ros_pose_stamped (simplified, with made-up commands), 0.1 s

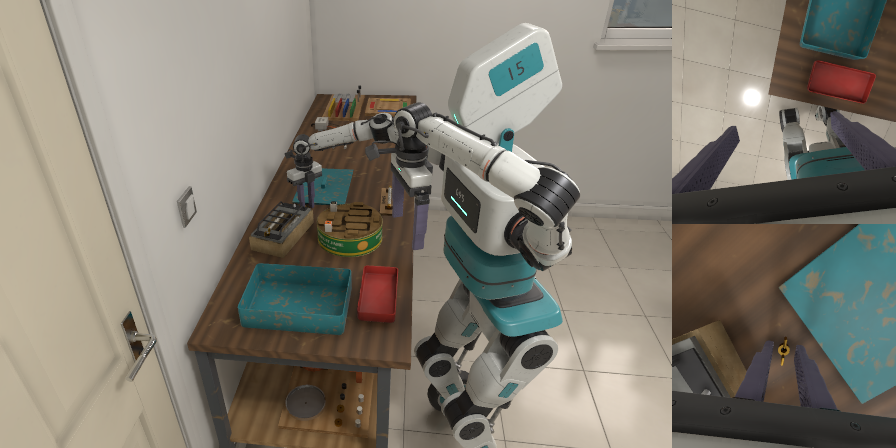R 468 -622 23, 0 0 -100, -91 -41 0, 30. L 345 141 387, 0 0 -100, 0 -100 0, 128. Base. Camera 698 1046 1025, -17 -82 -54, -97 22 -3
right_pose: {position: {x: 0.4683, y: -0.6224, z: 0.0234}, orientation: {x: -0.838, y: 0.545, z: 0.001, w: 0.002}}
right_gripper: {position: 0.0302}
left_pose: {position: {x: 0.3454, y: 0.1411, z: 0.3872}, orientation: {x: 1.000, y: 0.000, z: 0.000, w: 0.000}}
left_gripper: {position: 0.1280}
base: {forward: 0.0000, left: 0.0000, turn_left: 0.000}

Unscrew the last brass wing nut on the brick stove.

right_pose: {position: {x: 0.4683, y: -0.6224, z: 0.0324}, orientation: {x: -0.838, y: 0.545, z: 0.001, w: 0.002}}
left_pose: {position: {x: 0.3455, y: 0.1409, z: 0.3872}, orientation: {x: 1.000, y: 0.000, z: 0.000, w: 0.000}}
base: {forward: 0.0001, left: 0.0000, turn_left: 0.000}
